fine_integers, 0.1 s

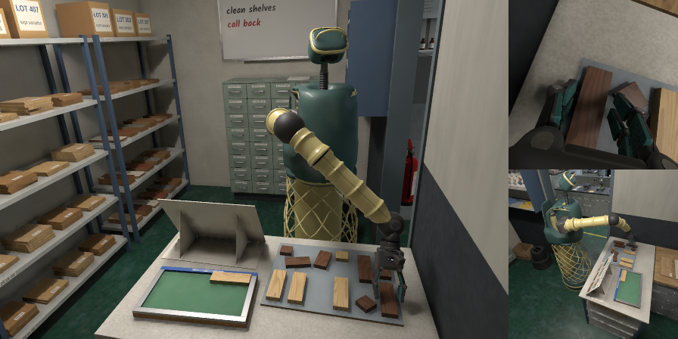R 848 147 47, 44 -8 -89, -16 -99 0, 64. Base. Camera 1777 -174 860, -93 -10 -36, -9 99 -5
84834,14669,4697,30067,-2447,7164,6363,0,0,0

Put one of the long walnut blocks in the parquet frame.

84849,14654,4766,30070,-2452,7167,3862,0,0,3
